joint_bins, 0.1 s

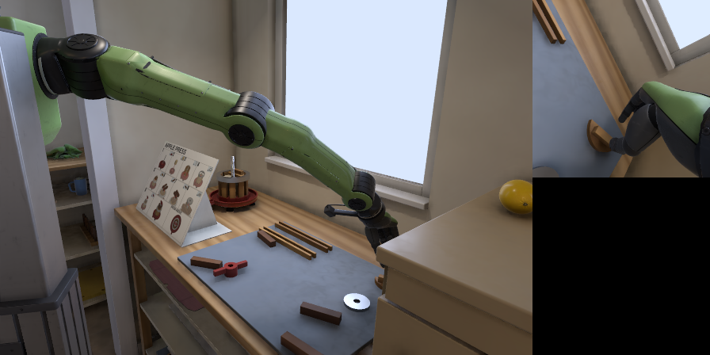R joints -55 66 30 21 90, -12 -819 89, -26 -21 -94, 74 -67 -5, 18, tips 15 24 124, 15 70 125, 7 44 74, -10 40 66. Torso joints 800. Camera -727 -393 529, 94 -17 -28, -17 -98 0

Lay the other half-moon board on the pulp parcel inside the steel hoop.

129 128 127 131 128 47 128 128 128 128 128 128 128 128 128 128 128 128 128
